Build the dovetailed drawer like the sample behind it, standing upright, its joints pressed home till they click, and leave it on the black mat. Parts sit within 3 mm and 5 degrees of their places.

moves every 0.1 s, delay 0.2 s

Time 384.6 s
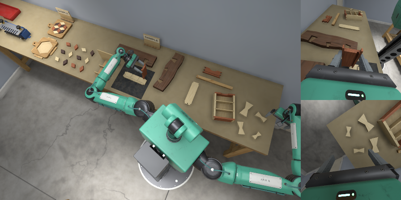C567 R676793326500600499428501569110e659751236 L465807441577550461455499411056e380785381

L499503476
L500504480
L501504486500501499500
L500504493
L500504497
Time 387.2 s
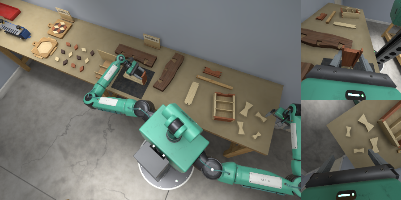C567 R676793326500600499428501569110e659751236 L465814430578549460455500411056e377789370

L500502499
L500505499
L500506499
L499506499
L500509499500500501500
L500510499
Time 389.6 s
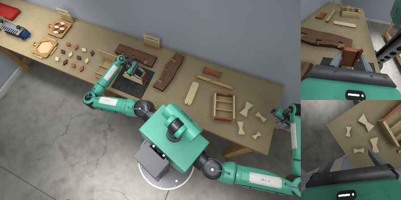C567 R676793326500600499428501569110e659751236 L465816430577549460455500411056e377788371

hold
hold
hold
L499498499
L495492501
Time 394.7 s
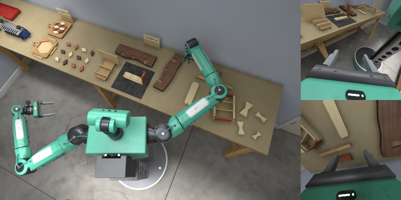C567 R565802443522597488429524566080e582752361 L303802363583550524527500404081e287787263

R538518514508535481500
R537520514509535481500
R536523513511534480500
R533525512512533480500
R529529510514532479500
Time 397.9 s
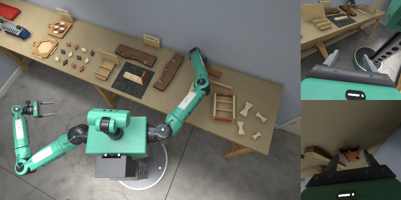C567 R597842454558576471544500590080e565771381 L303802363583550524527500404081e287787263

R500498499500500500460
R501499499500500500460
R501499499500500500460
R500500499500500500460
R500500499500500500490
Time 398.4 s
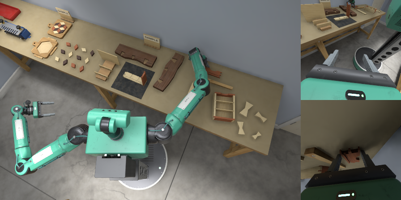C567 R597842454558576471544500590056e565772381 L303802363584550524527500404081e287787263

R500500499500500500490
R500500499500500500490
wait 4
R501492499
R499481499
R492465498501500502500
R481454498502500504500
R467453498503501507500
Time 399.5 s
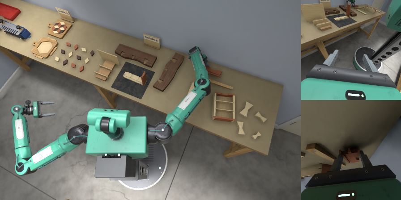C567 R596838454558577471544500590055e565770380 L303802363583550524527500404081e287787263

R453461499504501510500e503478497
R443470500505500513500
R438475500507500516500
R436481500507501517500
R435483500508501518500
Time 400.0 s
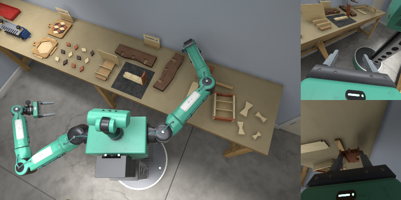C567 R575818455544587478544500590055e569759377 L303802363584550524527500404081e287787263

R434486500508500518500
R432487500508500519500
R432490500507500518500
R432491500507501518500e494501506
R431492500508501518500
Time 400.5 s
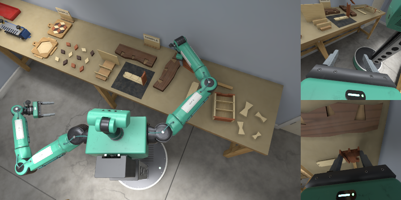C567 R541809457516598493544499590055e570757376 L303802363584550524527500404081e287787263

R432492500508500518500
R432493500508500518500
R431493500508500519500
R431494500508500519500
R432495500508500518500e487509511
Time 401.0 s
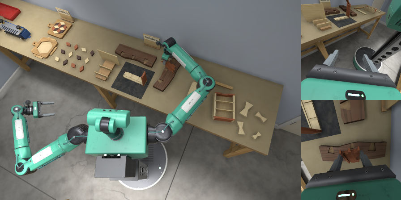C567 R506805459486599508545499589055e568759378 L302802363584550524527500404081e287787263

R433496501507500518500
R432495501508500518500
R432496500508500518500
R432497500508500518500
R433498500508500518500
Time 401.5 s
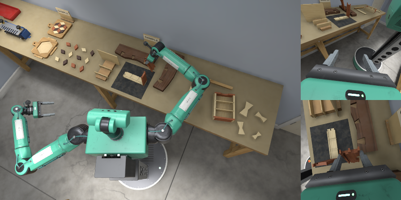C567 R470803461457588522545500589055e561765384 L302802363584550524527500404081e287787263

R434499500508501518500
R434501499507501516500e471517515
R440503500505500513500e469513515
R454506500504500508500e473511512
R471508499502500504500
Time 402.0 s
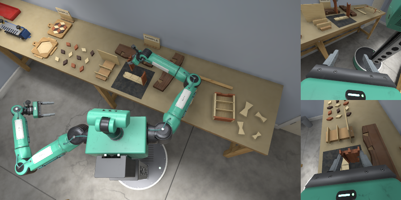C567 R436802462435568533545500589055e550774391 L302802363584550524527500404081e287787263

R487505499
R496502499
hold
hold
hold
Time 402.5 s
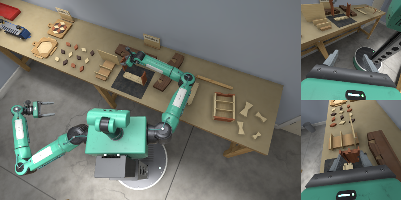C567 R425805463431564534545500589055e542777395 L303802363584550524527500404081e287787263

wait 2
R499501493
R497503487
R495505481
R494505479
R495505483
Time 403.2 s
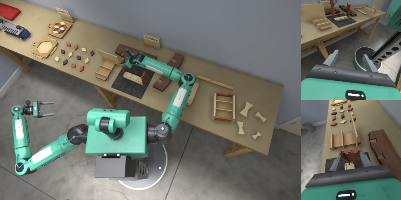C567 R424806460431564535545500589055e542777395 L302802363584550524527500404081e287787263

R497505488
R499505493
R500504497
hold
R501500499500501500500
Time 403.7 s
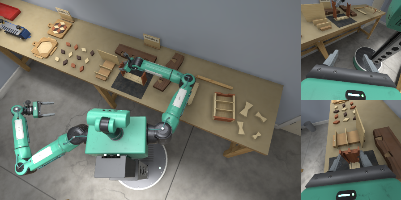C567 R421809453431564535545500589055e543779394 L302802363584550524527500404081e287787263

hold
R501499499
hold
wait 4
R501501499
R501503499
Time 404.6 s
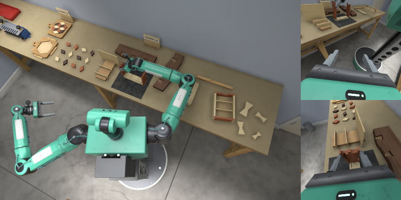C567 R421810453432564535546500589055e542779394 L302802363584550524527500404081e287787263

R501504499
R501504499
hold
R501501499
hold
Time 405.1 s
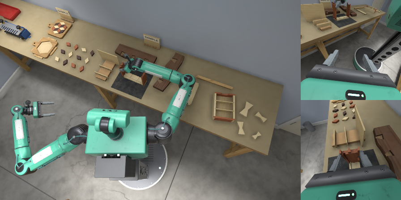C567 R421812454432564535546500589055e542780394 L302802363584550524527500404081e287787263

R501500499
hold
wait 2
R501501499
R501504499
R501506499
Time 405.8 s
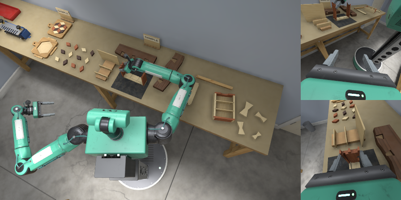C567 R421812454432564535546500589055e542781394 L302802363584550524527500404081e287787263

R501505499
R501507499
R501509500
R501510500
R501511500
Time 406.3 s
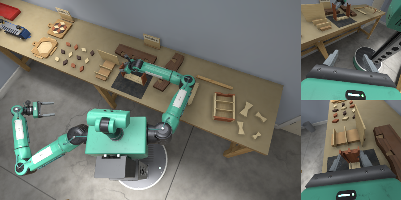C567 R421814453431563536546500589055e543782394 L303802363584550524527500404081e287787263

hold
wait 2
R502506499
R502502499
R501498499
R501495499
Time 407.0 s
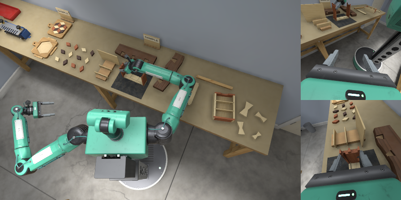C567 R421814454430562536546500589055e543783394 L302802363584550524527500404081e287787263

R501494499
hold
R501497498
hold
hold
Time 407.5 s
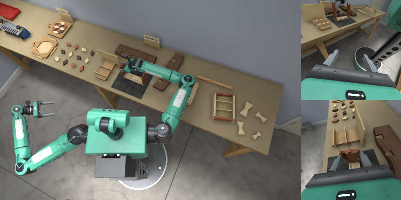C567 R421812454432564535546500589055e542781394 L302802363584550524527500404081e287787263

hold
R501497499
R501494500
R502490502
R503489505
R506488513501500501500e498493502
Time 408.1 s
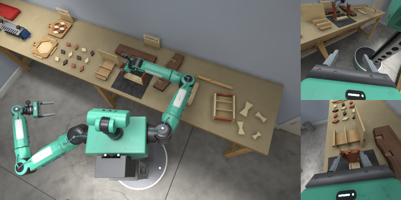C567 R421811454432564535546500589055e542780394 L302802363584550524527500404081e287787263

R509489520e498493502
R509491520
R507494515
R504497507501500500500
hold
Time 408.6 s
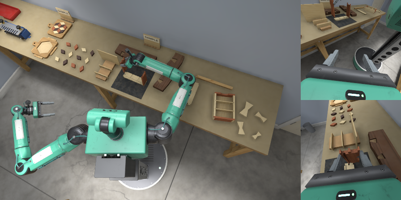C567 R424806462431563535546500589055e542778395 L302802363584550524527500404081e287787263

R501499499
hold
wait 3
R499501493
R497503486
R495504480
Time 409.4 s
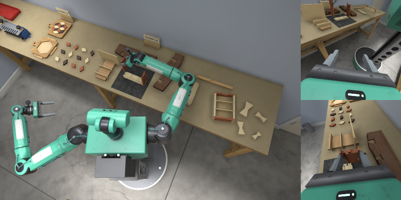C567 R425806463431563536546500589055e542777395 L302802363584550524527500404081e287787263

R494504478
R495504481500499500500
R497504487
R499504494
R500504497
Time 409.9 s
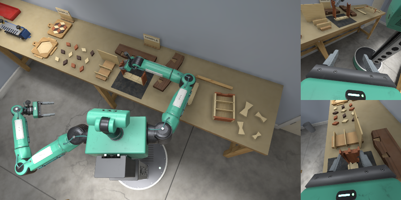C567 R422808455431563536546499589055e543779394 L302802363584550524527500404081e287787263

R501502499
hold
hold
hold
hold
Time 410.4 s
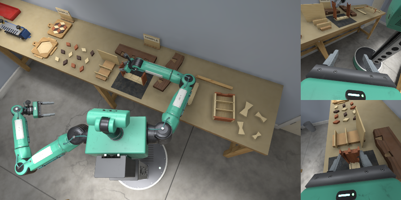C567 R421810453431563535545500589055e543780394 L302802363584550524527500404081e287787263

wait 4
R501501499
R501504499
R501505499
R501503499
R501502499
R501501498
hold
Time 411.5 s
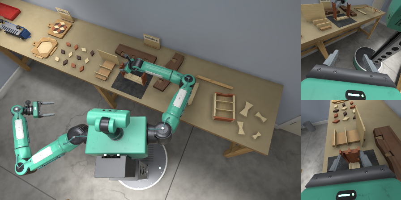C567 R421812453431563535545499589055e543781394 L302802363584550524527500404081e287787263

R501500499
hold
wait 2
R501501499
R501504499
R501505499
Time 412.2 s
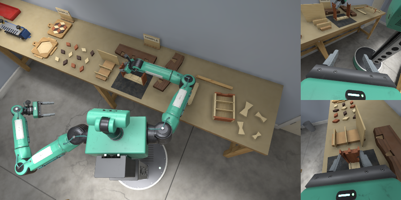C567 R421813453431563535545500589055e543781394 L302802363584550524527500404081e287787263

R501503499
R501505499
R501506499
hold
hold
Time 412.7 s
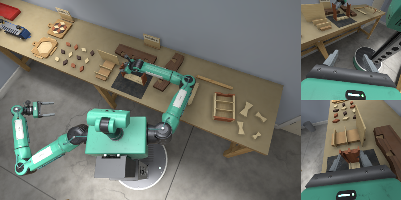C567 R421814453431563536545499589055e543782394 L303802363584550524527500404081e287787263

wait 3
R500504499
R500501499
R501500499
R501499499499500500525
hold
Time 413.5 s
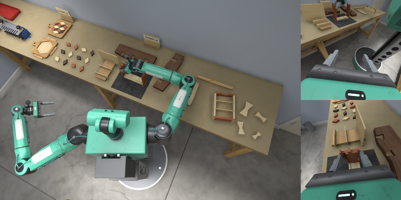C567 R421814453431563536545499589055e543782394 L302802363584550524527500404081e287787263

R501499499
hold
R501498499
R504491497
R508482496
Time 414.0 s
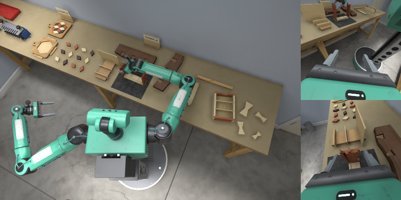C567 R421814453431563535545500589080e543782394 L302802363584550524527500404081e287787263

R513471494e510483498
R516466492e512480497
R515468493e513481496
R511477494e508489497
R506487497
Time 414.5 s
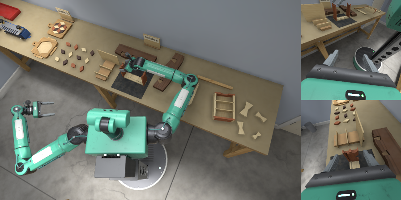C567 R425804451431563535545500589080e547776392 L302802363584550524527500404081e287787263

hold
hold
hold
hold
R498499500498500496460
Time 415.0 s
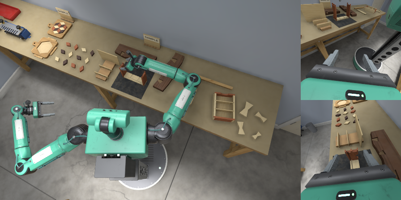C567 R428797450431563535545500589080e550773391 L302802363584550524527500404081e287787263

R495499502496500490460
R492500503492500482460
R492502504489500474460
R492502504486500469465
R493502503486500467500
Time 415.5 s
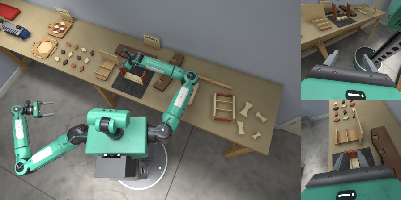C567 R426798451440574530545500589035e543767395 L303802363583550524527500404081e287787263

R494501503486501468500
R495500502487500471500
R496499502491500478500
R497499501495500486500
R499505501498501493500
